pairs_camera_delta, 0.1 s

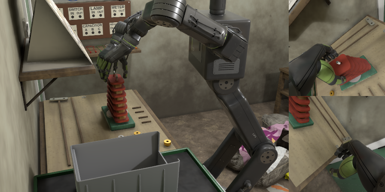R -172 -121 1576, 1 92 40, -74 27 -61, 42, tips 15 18 125, 21 74 125, 4 75 126, -13 76 122, -27 77 110. L -119 -79 1279, 2 92 40, 96 -12 24, 66, tips 15 -6 124, 21 -87 126, 4 -87 125, -13 -88 121, -28 -90 109. Base. Camera 630, -1 -92 -40

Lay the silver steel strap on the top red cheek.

R: position x=+0 y=+0 z=+0 grip=+1 thumb thumb_x=+0 thumb_y=+0 thumb_z=+0 index index_x=+0 index_y=+0 index_z=+0 middle middle_x=+0 middle_y=+0 middle_z=+0 ring ring_x=+0 ring_y=+0 ring_z=+0 little little_x=+0 little_y=+0 little_z=+0 | L: position x=+0 y=-4 z=-4 grip=-1 thumb thumb_x=+0 thumb_y=+0 thumb_z=+0 index index_x=+0 index_y=+0 index_z=+0 middle middle_x=+0 middle_y=+0 middle_z=+0 ring ring_x=+0 ring_y=+0 ring_z=+0 little little_x=+0 little_y=+1 little_z=+0 | base forward=+0 left=+0 turn_left=+0.0
